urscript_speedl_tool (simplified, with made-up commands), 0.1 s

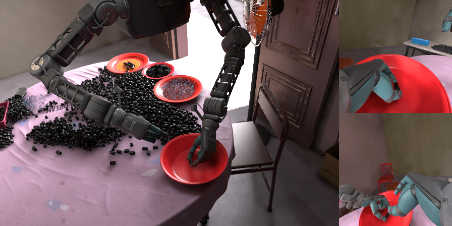R -86 632 697, 66 70 27, 56 -21 -80, 21, tips 15 21 125, 15 72 125, 6 43 74, -10 40 66. L 12 790 702, -62 77 -18, -28 1 96, 11, tips 16 -28 124, 16 -63 126, 7 -45 63, -10 -43 56. Base. Camera 807, -6 62 78, 100 9 0

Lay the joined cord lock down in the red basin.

right: speedl(in_tool([0.000, 0.000, 0.000, 0.00, 0.00, 0.00]), a=5)
right: rq_move(198)
right: set_thumb([0.000, 0.000, 0.000])
right: set_index([0.000, 0.000, 0.000])
right: set_middle([0.000, 0.000, 0.000])
right: set_ring([0.000, 0.000, 0.000])
left: speedl(in_tool([0.000, 0.000, 0.000, 0.00, 0.00, 0.00]), a=5)
left: rq_move(214)
left: set_thumb([-0.001, 0.026, 0.001])
left: set_index([-0.001, -0.024, 0.001])
left: set_middle([0.000, 0.000, 0.000])
left: set_ring([0.000, 0.000, 0.000])
set_base([0.000, 0.000, 0.00])
